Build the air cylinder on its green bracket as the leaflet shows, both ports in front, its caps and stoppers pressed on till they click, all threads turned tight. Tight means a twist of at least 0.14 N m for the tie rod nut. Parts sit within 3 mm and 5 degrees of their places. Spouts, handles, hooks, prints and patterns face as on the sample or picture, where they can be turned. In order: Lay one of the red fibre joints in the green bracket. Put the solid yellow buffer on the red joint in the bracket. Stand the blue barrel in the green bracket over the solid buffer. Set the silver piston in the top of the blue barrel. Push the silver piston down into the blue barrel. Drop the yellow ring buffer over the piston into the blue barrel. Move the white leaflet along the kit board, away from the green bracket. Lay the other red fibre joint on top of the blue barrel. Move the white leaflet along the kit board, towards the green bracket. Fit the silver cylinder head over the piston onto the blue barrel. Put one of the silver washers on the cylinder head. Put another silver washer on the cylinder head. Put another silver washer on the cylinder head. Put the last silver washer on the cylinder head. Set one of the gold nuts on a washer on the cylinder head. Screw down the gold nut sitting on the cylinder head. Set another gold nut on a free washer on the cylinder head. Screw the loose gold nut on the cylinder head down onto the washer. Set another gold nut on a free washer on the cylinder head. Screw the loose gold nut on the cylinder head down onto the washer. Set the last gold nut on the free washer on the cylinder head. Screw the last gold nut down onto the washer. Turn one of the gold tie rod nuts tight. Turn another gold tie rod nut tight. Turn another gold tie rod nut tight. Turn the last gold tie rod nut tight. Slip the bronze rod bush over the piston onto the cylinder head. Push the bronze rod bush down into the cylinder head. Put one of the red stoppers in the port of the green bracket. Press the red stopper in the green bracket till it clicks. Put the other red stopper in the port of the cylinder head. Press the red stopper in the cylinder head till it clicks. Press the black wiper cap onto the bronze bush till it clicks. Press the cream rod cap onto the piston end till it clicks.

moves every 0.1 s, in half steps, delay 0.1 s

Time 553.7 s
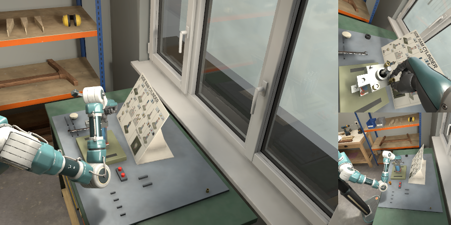C534 R441730571501600503531496595000t510538625i520558626m507545570r490541562l478541556e441742491

hold
hold
Rt505498500i498503500
Rt505495500i498506499
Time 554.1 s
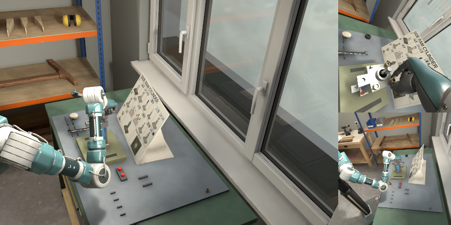C534 R441730571501600503531496595000t512537624i517559626m507545570r490541562l478541556e441742491

Rt503496500
Rt496498500i504502500
Rt491502500i509498500
Rt489505500i511495500
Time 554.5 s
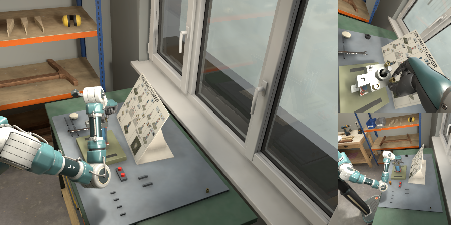C534 R441730571501600503531496595007t513532624i518564625m507545570r490541562l478541556e441742491

Rt492507500i507494500
Rt500508499i501493499
Rt507511499i496490498
Rt510512498i495488497
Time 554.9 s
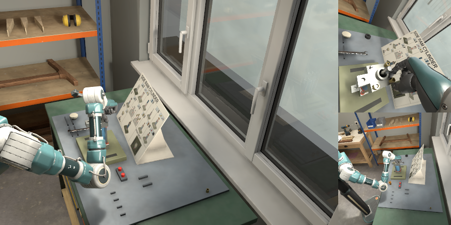C534 R441730571501600503531496595000t505540624i526557625m507545570r490541562l478541556e441742491

Rt511508499i496491497
Ri496491497
Rt511508498i496491496
Rt511509497i496490496
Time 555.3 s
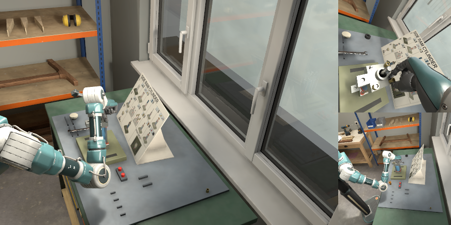C534 R441730571501600504531496595000t507540625i523557626m507545570r490541562l478541556e441742491

Rt511510496i496490495
hold
Rt511511496i497489496
hold
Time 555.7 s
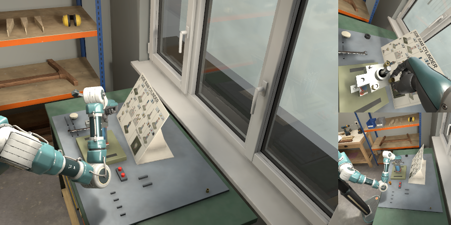C534 R441730571501600503531496595000t508539624i519558625m507545570r490541562l478541556e441742491

Rt511511496
Rt508496501i499502500
Rt508493501i499505500
Rt507493501i499505500
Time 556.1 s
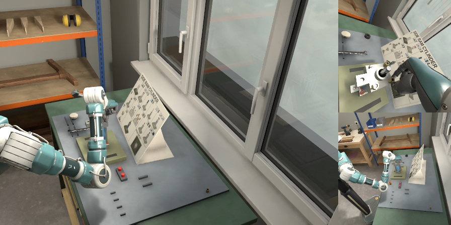C534 R442730571501600503531496595001t510537624i516560626m507545570r490541562l478541556e441742491

Rt500497500i502503500
Rt492500500i507500500
Rt489504500i511497500
Rt490506500i510495500
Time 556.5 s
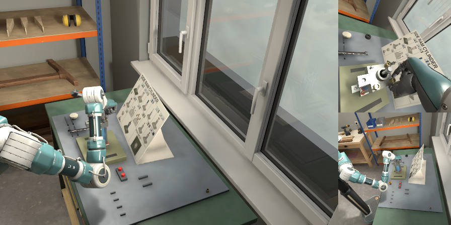C534 R441730571501600503531496595006t510533624i520563626m507545570r490541562l478541556e441742491

Rt497507499i504493499
Rt504510499i497490498
Rt509512498i494488496
Rt511508499i495492497
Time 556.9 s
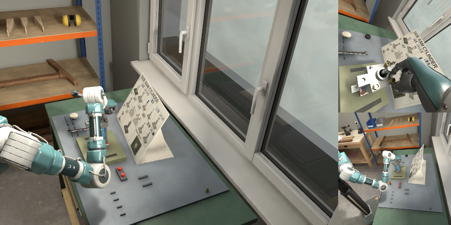C534 R441730571501600503531496595000t506540624i525555625m507545570r490541562l478541556e441742491

hold
Rt511507498
Rt511508498i497492497
Rt512509497
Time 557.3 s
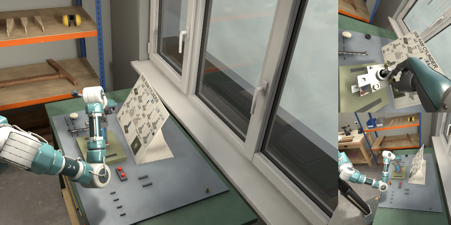C534 R441730571501600503531496595000t506540624i523556625m507545570r490541562l478541556e441742491

Ri496490496
Rt512510496
Rt511510496i498488495
Ri499488496
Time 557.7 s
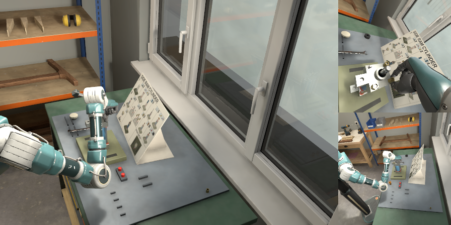C534 R442730571501600503532496595000t510540624i518558626m507545570r490541562l478541556e441742490

R491498499t506497501i498501500
Rt506494501i498504500
Rt506493501i499506500
Rt503496500i501504500
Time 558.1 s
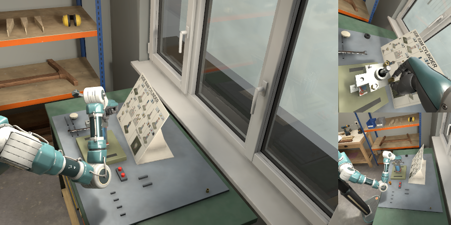C534 R441730571501600503531496595004t514534624i515561626m507545570r490541562l478541556e441742491

Rt495499500i506501500
Rt490502500i510498500
Rt489505500i510495500
Rt494507500i506494500
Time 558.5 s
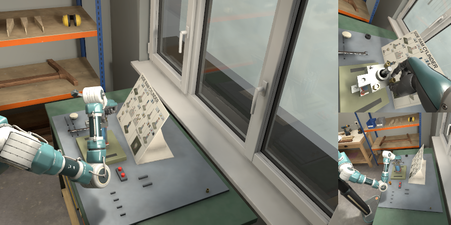C534 R441730571501600503531496595005t508533625i523562626m507545570r490541562l478541556e441742491

Rt501509499i500492498
Rt507512498i495489497
Rt510512497i495488496
Rt510507499i496492498
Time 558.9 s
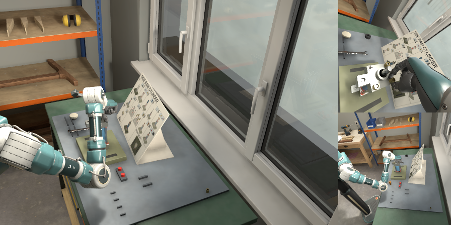C534 R441730571501600503531496595000t506541624i525555625m507545570r490541562l478541556e441742491

hold
Rt510507498i496492497
Rt511508498
Rt511509497
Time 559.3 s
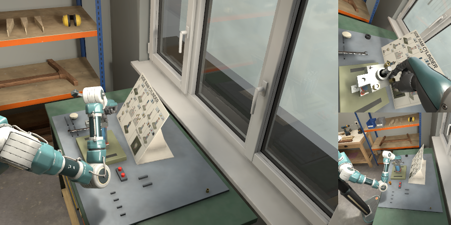C534 R441730571501600504531496595000t506540624i523556626m507545570r490541562l478541556e441742491

Rt511510497i497491496
hold
Rt511511496
Ri498490496
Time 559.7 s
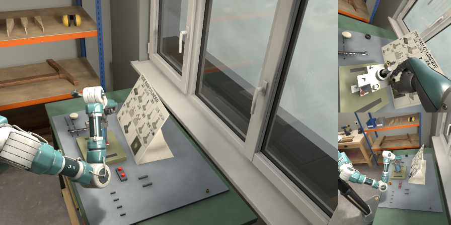C534 R441730571501600504531496595000t509538624i520558626m507545570r490541562l478541556e441742491

Rt507509497i499492497
Rt505501499i500499498
Rt503495500i501505499
Ri500504500
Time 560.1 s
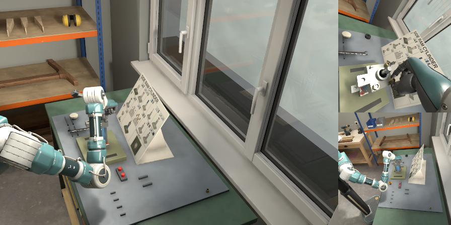C534 R441730571501600503531496595001t510537624i519560625m507545570r490541562l478541556e441742490

Rt502496500
Rt503498500i498501500
Ri497501500
Rt499500500i501500500
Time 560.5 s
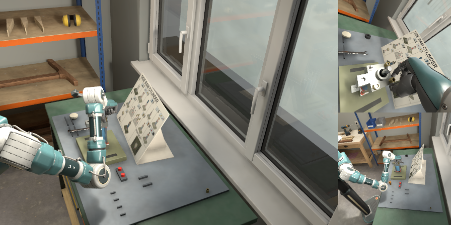C534 R441730571501600503531496595007t514532624i518564625m507545570r490541562l478541556e441742491

Rt499500500i500499500m500499502r500500502l500499501
Rt501498500i499499500m499499504l501498503
Ri497499500m499499504r500500502l500499502
Rr500500502l500500502
Rt501498501i499502500l500500501
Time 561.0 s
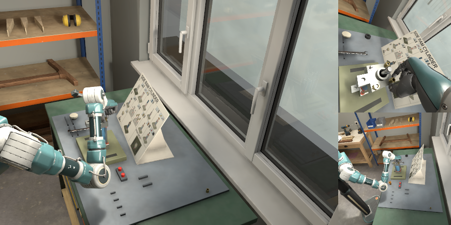C534 R441730571501600503531496595008t515531624i515563625m506544574r490541564l478540558e441742491

Rt500497501
R497498499i500502500r500499501
R497496499t500499500l501499501
Rr500499501
R497490499
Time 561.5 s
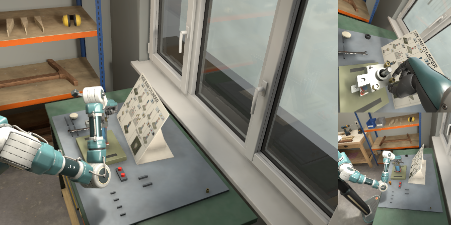C534 R441730571501600503531496595011t515528625i515565625m506544574r490540566l479539560e441742491

R497480499
R497468499
R497462499
R497462499
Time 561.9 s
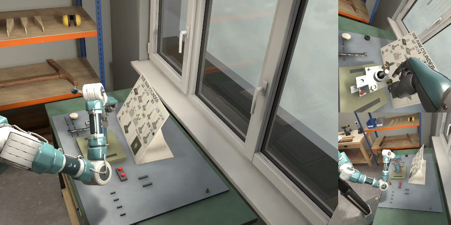C534 R441724571501600504531496595011t515528625i515565625m506544574r490540566l479539560e442739494

R497468497
R495480498
hold
hold
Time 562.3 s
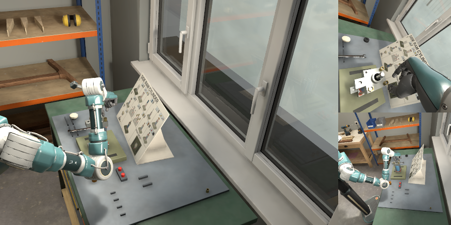C534 R441720571501600504531496595011t515528625i515565625m506544574r490540566l479539560e442736497

hold
R514506493500506500500t500498500i499502500
R533514484500512500500
R556522472500520500500i500502500
R570528465500526500500
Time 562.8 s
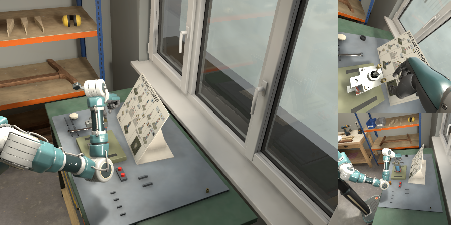C534 R447723568501600503539496592014t515526625i515566625m506544574r490540566l479539560e444738492

R581532459500530500500
R587536457500532500500
R590536456500532500500
R590538456498532501500
